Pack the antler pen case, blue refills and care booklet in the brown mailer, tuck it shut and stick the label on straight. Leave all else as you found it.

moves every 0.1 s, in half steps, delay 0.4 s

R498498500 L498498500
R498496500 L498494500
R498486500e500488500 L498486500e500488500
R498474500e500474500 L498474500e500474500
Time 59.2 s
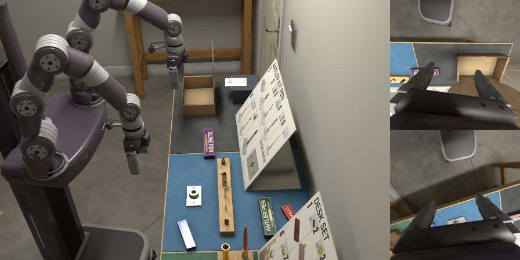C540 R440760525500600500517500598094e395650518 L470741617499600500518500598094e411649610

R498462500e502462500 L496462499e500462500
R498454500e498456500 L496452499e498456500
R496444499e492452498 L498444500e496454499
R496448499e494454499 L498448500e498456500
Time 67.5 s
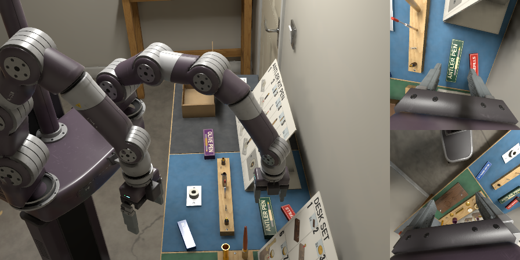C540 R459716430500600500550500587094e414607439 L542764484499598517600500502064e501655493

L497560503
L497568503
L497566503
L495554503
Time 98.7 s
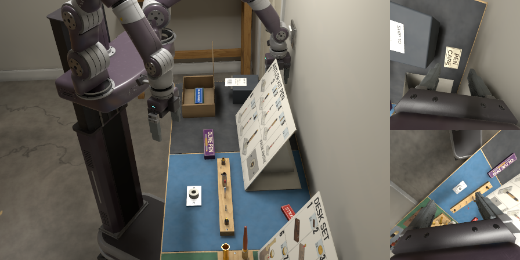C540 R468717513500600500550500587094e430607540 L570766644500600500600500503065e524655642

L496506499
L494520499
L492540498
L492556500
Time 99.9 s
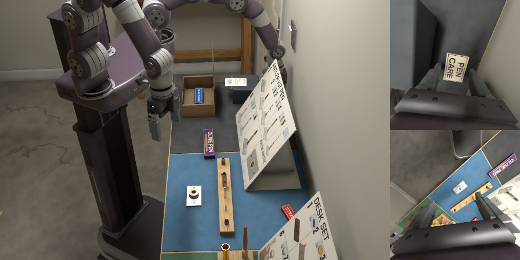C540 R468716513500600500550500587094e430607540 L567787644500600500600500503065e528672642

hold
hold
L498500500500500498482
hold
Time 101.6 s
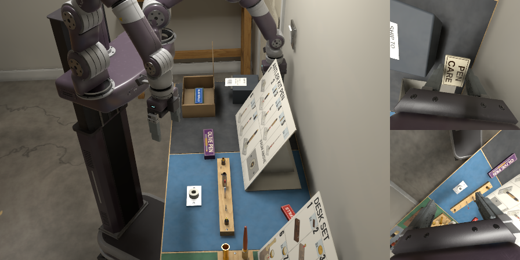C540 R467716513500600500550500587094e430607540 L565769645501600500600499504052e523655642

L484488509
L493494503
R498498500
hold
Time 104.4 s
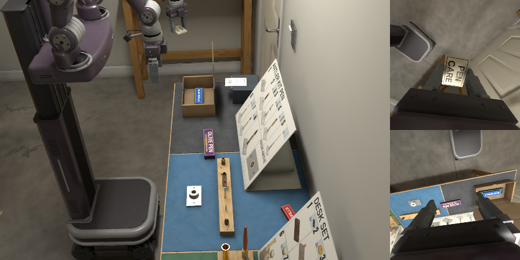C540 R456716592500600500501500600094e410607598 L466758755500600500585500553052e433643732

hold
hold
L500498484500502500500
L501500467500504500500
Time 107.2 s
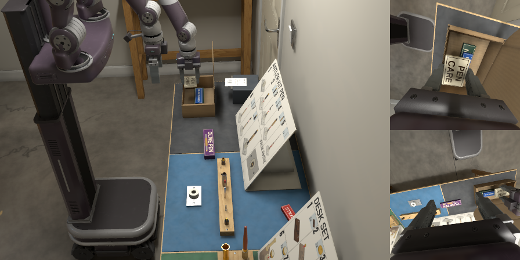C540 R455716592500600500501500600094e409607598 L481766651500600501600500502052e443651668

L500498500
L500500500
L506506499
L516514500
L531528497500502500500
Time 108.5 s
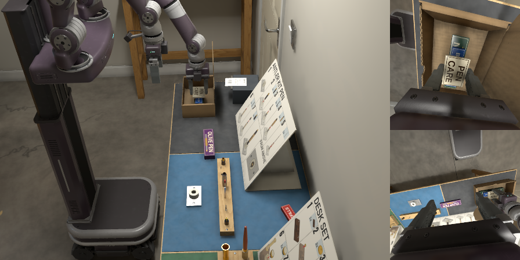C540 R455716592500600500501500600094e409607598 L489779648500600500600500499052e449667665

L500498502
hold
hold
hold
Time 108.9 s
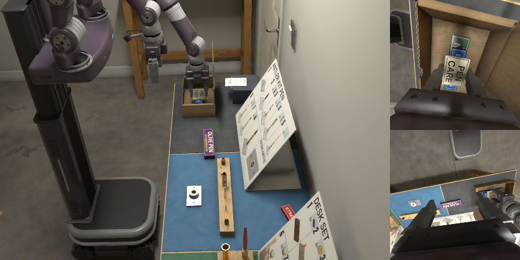C540 R455716592500600500501500600094e409607598 L489780648500600500600500499052e449668665

R500500500495498495460 L498500502500500500510
R504500499490494490460 L498498502500500500509
R511502498484490482460 L496488501
R515504499481486475480 L496476501
R516506500480484471500 L493460505500500498500
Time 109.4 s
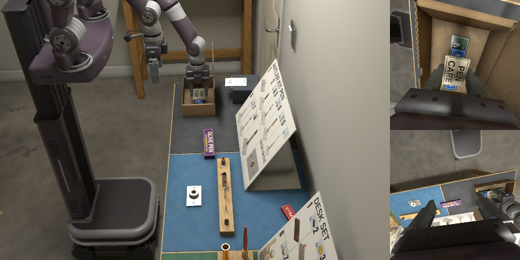C540 R455716592500600500501500600094e409607598 L489780648500600500600500499052e449668665

R520504500482482471500 L492448507502500492500
R522506503484480472500 L494452507503498484500
R522508503484480472500 L499462506503498476500
R524510503485478474500 L501470506502498472500
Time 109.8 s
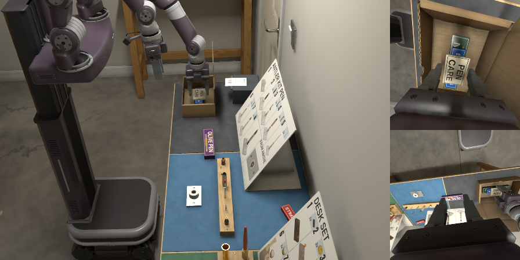C540 R458718591516598488494513599033e406606600 L489777648500600500600500499061e448663665

R526512504486476479500e487534503 L501474506500498471500
R530518505489472487500e514524501 L500476508498496471500e483488502
R535524510491468496500 L502474509497496469500
R535524510498466500500 L500470510493498468500
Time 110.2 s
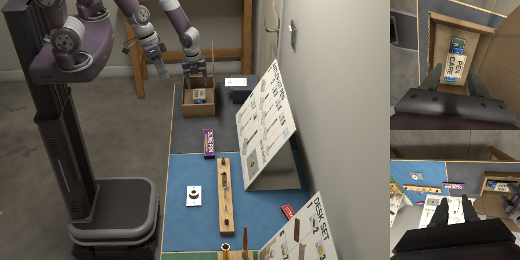C540 R463719592535592481485525596033e401610602 L488768649511599502599489500061e444655665

R528518510508466502500 L497464516493498468500
R522516511515466499500 L490466525492498474500
R524514513516466493500 L490468528490498479500
R530514513515466489500e508536481 L490470535488498489500e460490540
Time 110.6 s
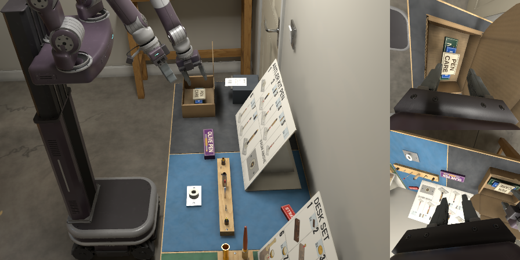C540 R470724593547587483469535588033e402617602 L489763650533595502595467502061e436650667

R534516512511466486500e523534480 L491472539486500497500e484472537
R539518509509468488500e533532479 L493476541483502504500e491470539
R537518508508468492500e542528477 L492480543480506508500
R537516510507468495500e557518476 L494478546478508507500e497486524
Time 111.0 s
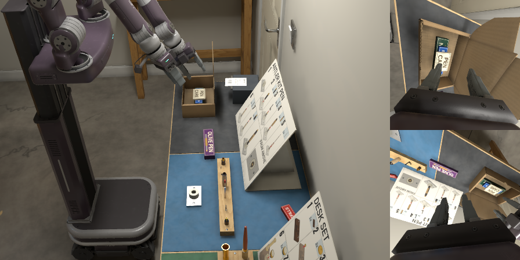C540 R475728596549587502447528580033e405623599 L488756654551586496586449506061e419652676

R536518512506466499500 L499478551474508507500
R536518512507466504500 L505480561472508508500
R534518512509464506500 L511482568472508508500
R534516512508464508500 L517486569471508510500
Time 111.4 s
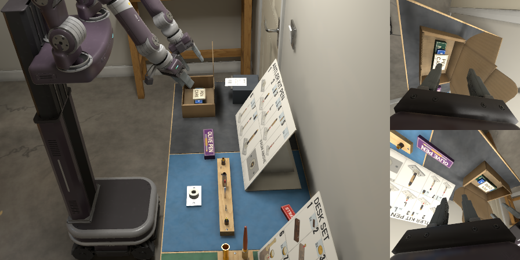C540 R483733598552583521431526567033e412629594 L487750663550585484587451511061e416647685

R534516512508464508500 L524490567472510514500
R534514514508466510500 L526494559474512517500
R534514514508466510500 L530498550475512519500
R532512513508466510500 L533500538477514520500
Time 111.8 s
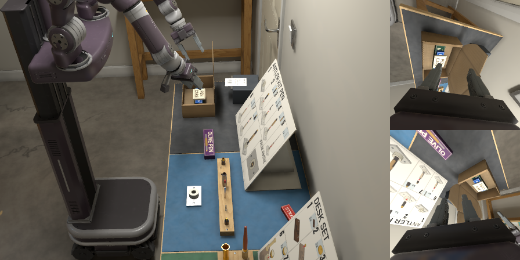C540 R490737601542582538415520549033e426633589 L488746675544582464590459515061e419644695

R532510511508466512500 L535502526479516522500
R529508508506468511500 L535504516481516522500
R521506507504476509500 L535508508485516523500
R511502505503486507500 L531506501487514522500
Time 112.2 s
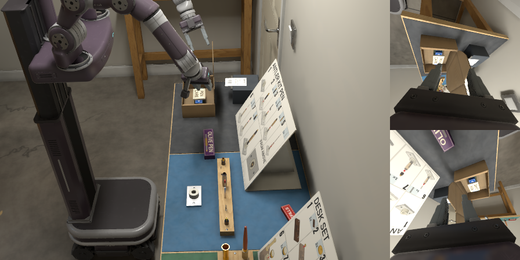C540 R498741604523582552404511526033e439642585 L494745687531578445595473515061e432648708

R503500503502494502500 L521504497490512516500
L511502494496508509500
L503500495499504504500
hold
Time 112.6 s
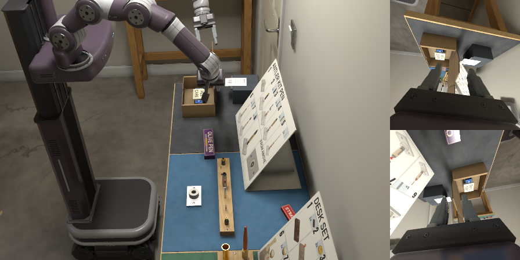C540 R505743606502581558400501502033e450654584 L503746692508572431600493504061e447663716

L498498500
hold
R498498500
hold
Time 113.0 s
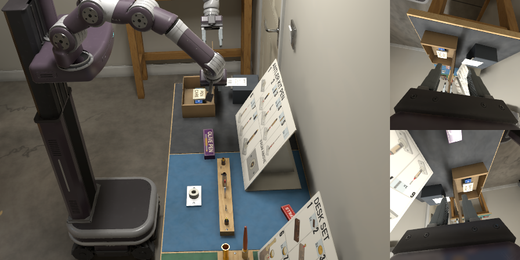C540 R505743606501581559400500501033e450655584 L506747691499570428600500499061e451668716

hold
hold
hold
R498498502
hold
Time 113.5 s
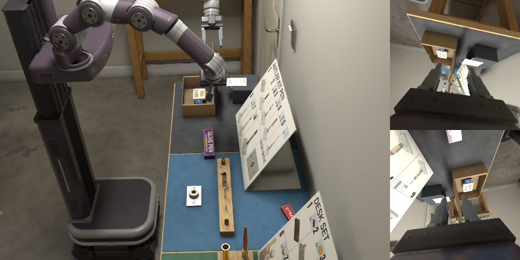C540 R505743606501581559400500501033e450655584 L506747691500570428600500499061e451668716

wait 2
R497504503500498500496 L496504491500500500469
R500512510 L496512481
R502524517 L497524469
R501532523 L497532458
R500536527 L495536456
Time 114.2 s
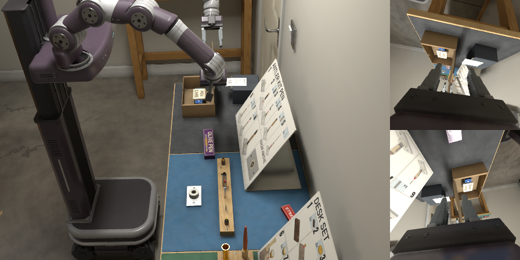C540 R505743606501581559400500501033e450655584 L506747691500570428600500499061e451668716

R498534526 L496532462
R498524520 L496526470
R497516514 L496516481
R496506507500498500500 L496508489
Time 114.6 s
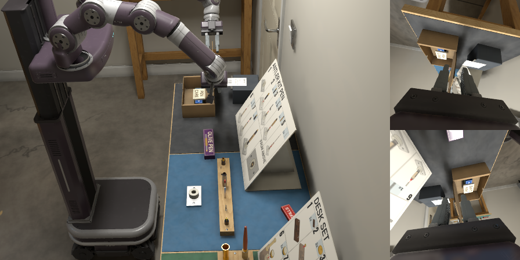C540 R506748610500581559400500500029e452659586 L505752685499570428600500499030e451671713

hold
R498498500
hold
hold
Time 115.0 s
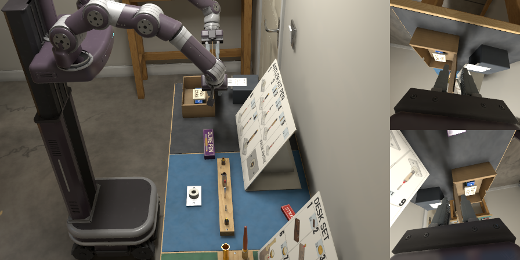C540 R506754614500581559400500500029e453663589 L505758678499570428600500499030e452675709

R498498500500500500497 L498498500500500500497
hold
R496498499500500500497 L496498499500502500497
hold
R498498502500500498497 L498498500500500500497
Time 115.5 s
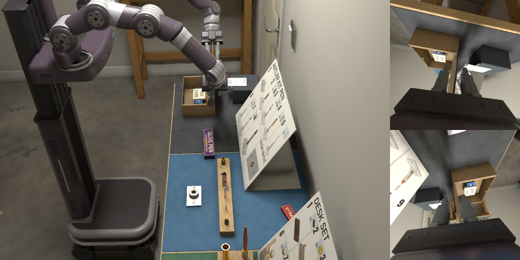C540 R506754614499581559400500499029e453663589 L505759678499570428600500499030e452675709

R498498502
R498498500500500500497 L498498502498500500497
hold
R498498500500500500497 L496498499500500500497
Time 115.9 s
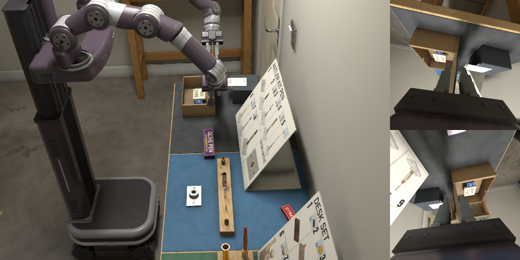C540 R506754614499581559400500499023e453663589 L505759678499570428600500498024e453675709

hold
R496498501500500500497 L496496499500500500497
hold
R498498500500500500497 L498498502500500500497
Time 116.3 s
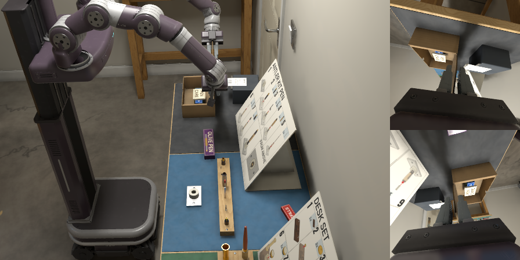C540 R506754614499581559400500499014e453663589 L505759678499569428600500499015e453675709

R498498500
R498498500500500500497 L498498500500500500497
hold
R498498500500502500500 L496498499500498500500
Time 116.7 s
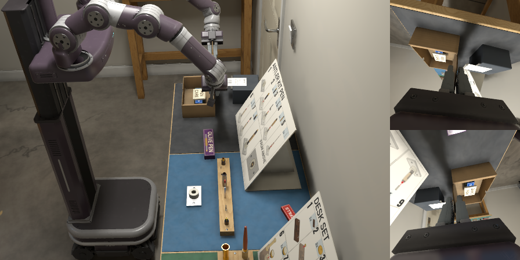C540 R506754615499581559400500499007e453663589 L505759678499569428600500499008e453675709

R496498501500508500500 L496498499500494500500
R492498500500514500500 L494498499500486498500
R489498502500524500500 L492498498500476498500
R487498501500532500500 L490498498500468500500
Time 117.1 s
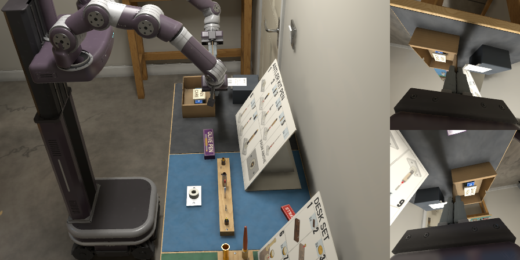C540 R506754614499581559400500499006e453663589 L505759678499569428600500499006e452675709

R485498503500536500500 L488498497500464500500
R485498503500538500500 L488498497500462500500
R485498505498538500500 L491498496500462500500
R487498505498538500500 L491498496500462500500
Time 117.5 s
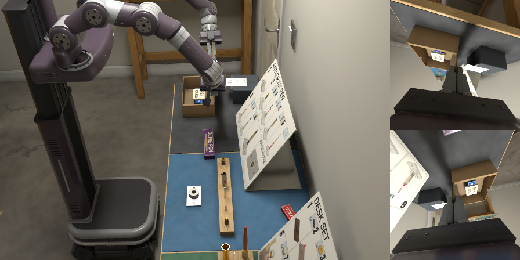C540 R505754615507581559401500513006e450658589 L504759678509569429599500512006e449670709

R488498508500538500500 L491498494502462500500
R488498508500538500500 L491498494502462502500e468482479
R488498510500538500500e487492513 L492498492500462502500e464488476
R490498510500538502500e474490525 L490498492500462500500e483496486
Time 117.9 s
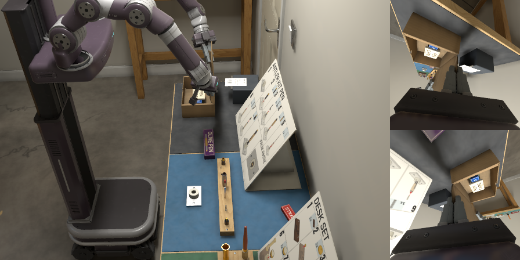C540 R502754615522581555407500536006e447653590 L503759678526569432593500536006e445665708

R490498510498538502500 L492496490500464500500
R489500512498536500500 L492498490502464500500
R489498512501536496500 L492496490501464496500
R489498512502536492500 L490498490499464494500
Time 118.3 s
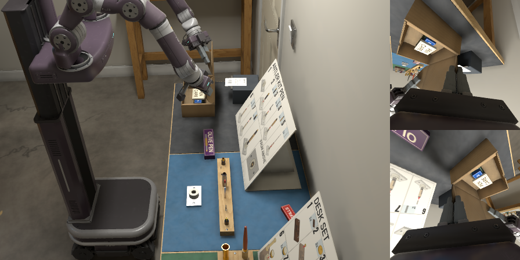C540 R500754616536580547421500561006e442649593 L501759677544569443579500561006e437661704

R487500511500536490500e472510516 L490498488496464491500e466510470
R487502511501534488500e490500516 L489500487496466489500e482506469
R487504511503532488500 L492500490497470487500e495504468
R491504514503530488500e478512516 L494502490497470487500e501506467
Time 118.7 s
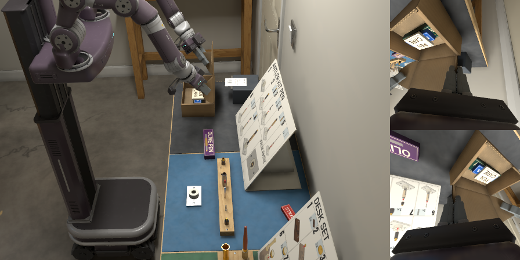C540 R498754618548581535441500581006e434648599 L500759676558569457560499580006e431658698

R489504514503532488500 L492500490497468487500e502508464
R489502512503534486500 L492498488495468487500e505510458
R489504512505534487500 L492500488495468487500e510512455
R491504512505532485500 L492500488493468486500e518516449
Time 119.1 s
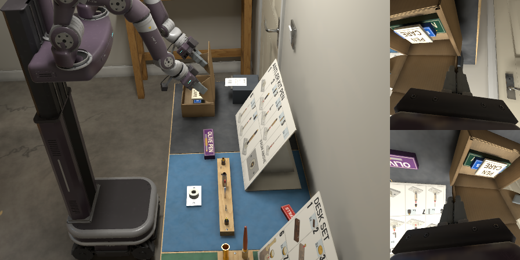C540 R496755620561576522464503593006e428649604 L498759674572564473537497593006e426660692

R490508510506526481500 L492504490494474480500
R486512507504520474500e507532532 L492506492495482474500e513542460
R483514504503510468500 L489508495497492469500
R483518502500502463500 L486510499498500463500
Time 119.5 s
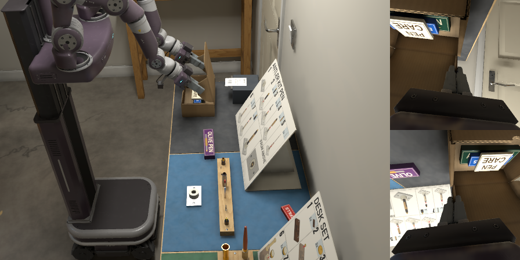C540 R493756622572569506491501600006e424654613 L496760673583556493510498600006e428662681

R484520500498496463500 L485512501500506461500
R484520500498494465500 L485510501504508464500
R487516501498496473500e529560517 L490508500504508472500e521562497
R490510500498498481500 L492506500502506480500
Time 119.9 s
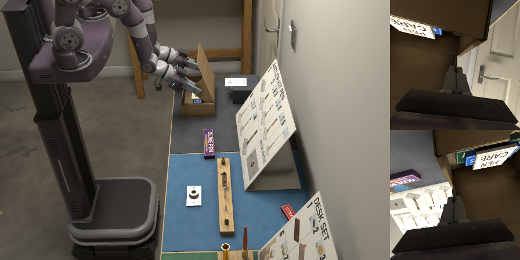C540 R491758623582557498503499600006e424659618 L494762672591542502498500600006e429670675

hold
R498502502501498496500
hold
L498498500
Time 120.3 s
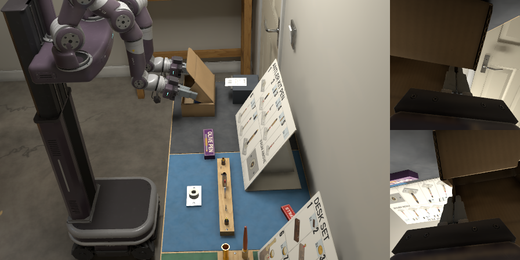C540 R487763623594534500500500600006e427675621 L492765672599517497503498600006e431687674

R500498502500500500540
hold
hold
hold
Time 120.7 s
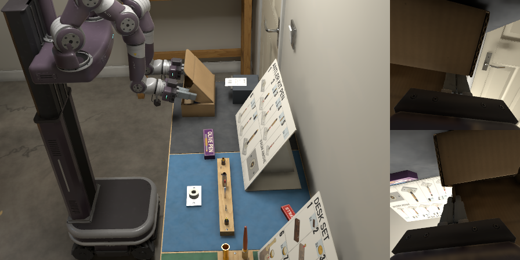C540 R487763623595531501499500600006e427677621 L491765672599514496504498600006e431688675

R496498499
R488494499
R475488501e502490509
R457476499498496502500 L498498500500500498500
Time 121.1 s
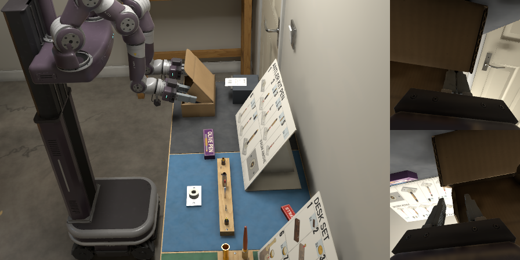C540 R487763623595531501500500600046e427677621 L492765672599515496504498600006e431688675

R448466497495490503500
R457458490490480506500
R474450486488474510500
R487448485487470513500
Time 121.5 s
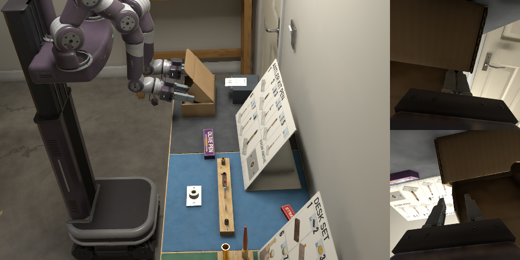C540 R484761623595531501499500600046e427675622 L492765672599515496504498600006e431688675

R491450486487468513500
R494450490487468511500
R497452495487468511500
R502456502487468513500
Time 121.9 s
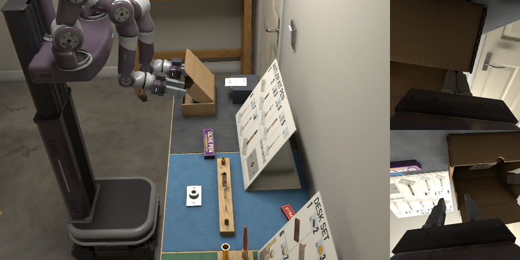C540 R476751621591539515481508598046e426660613 L492765672599514496504498600006e431688675

R507458508487468513500
R511462515485468513500
R514464520485468513500
R518466522487468513500 L498498502
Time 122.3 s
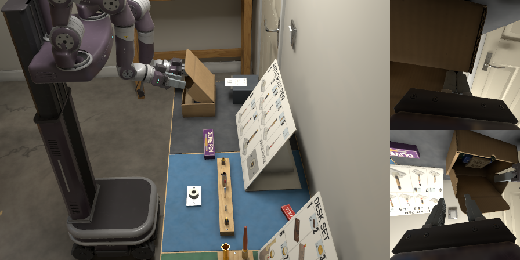C540 R475743619583548528461513591046e424648604 L492765672599514496504498600006e431688675

R521468525487468511500
R526470530487468511500
R527472535487470513500
R527472537487470513500
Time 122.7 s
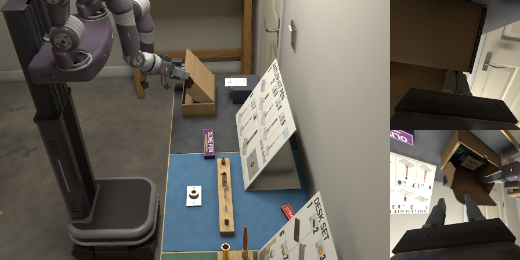C540 R478735623570559540440518578046e421635600 L492765672599514496504498600006e431688675

R527472537487468513500
R527474537487468511500
R525480536485468511500
R521488535485468513500
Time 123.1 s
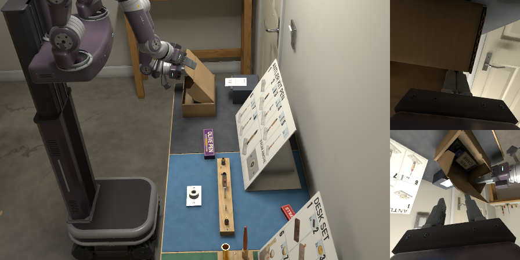C540 R484728630551571548421518558046e424625601 L492765672599514496504498600006e431688675

R516496536487470513500
R510508537487470511500
R504518536487468511500
R500528535487468513500
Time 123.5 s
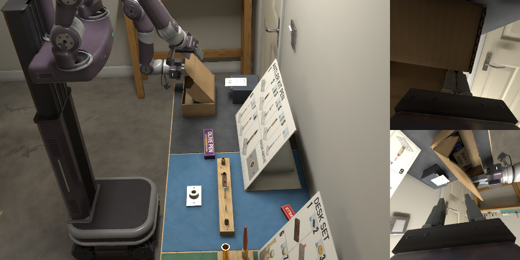C540 R490725637535579550409516539046e429622604 L492765672599515496504498600006e431688675

R497536532487470511500
R496532526490478508500
R496520518492484507500
R496510509
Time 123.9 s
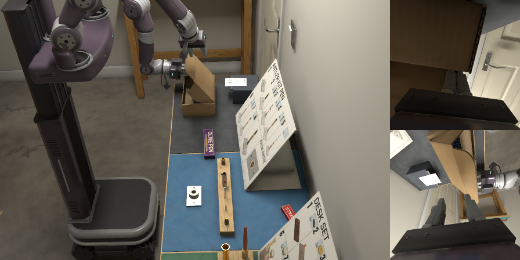C540 R492727644516587548402509516046e437624609 L492765672599515496504498600006e431688675

hold
R496500499500500500500
R498498500
hold
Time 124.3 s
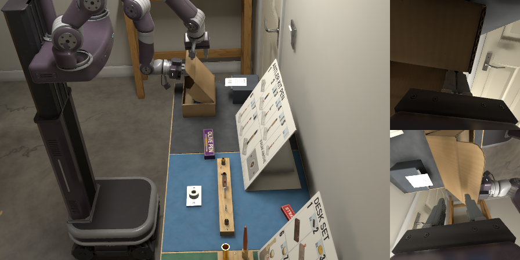C540 R492734649503591542400503500046e443631614 L492765672599515496504498600006e431688675

hold
R487500501500502500500
R477504501500504500500
R469512501
